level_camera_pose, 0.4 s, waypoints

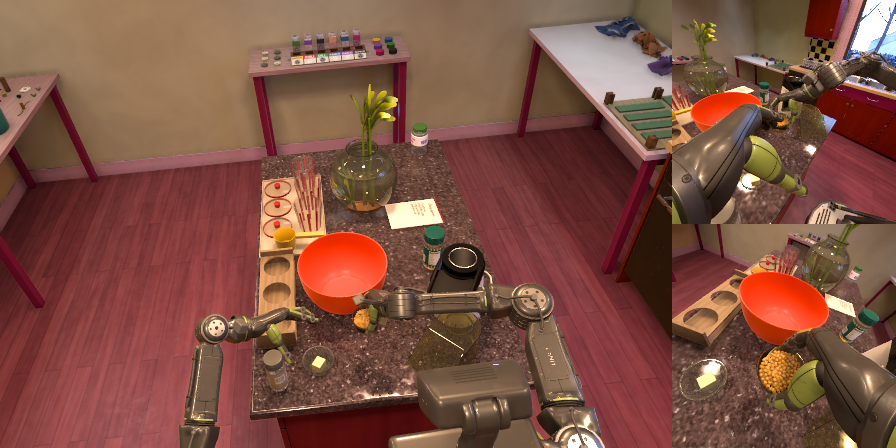R 4 1173 914, -34 94 -1, -4 0 100, 69, tips 15 7 124, 24 91 126, 6 90 126, -10 43 56, -22 42 51. L -156 1056 767, 69 69 -23, -49 20 -85, 96, tips 15 12 123, 21 -106 124, 4 -106 125, -13 -107 122, -28 -104 102. Base. Camera 2267, -5 66 75, 100 7 0
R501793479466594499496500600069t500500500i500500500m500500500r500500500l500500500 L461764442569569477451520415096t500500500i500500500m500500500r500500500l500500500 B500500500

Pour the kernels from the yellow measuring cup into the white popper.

R514776486465594499497500600055t501520499i499490501m500490499l501498501
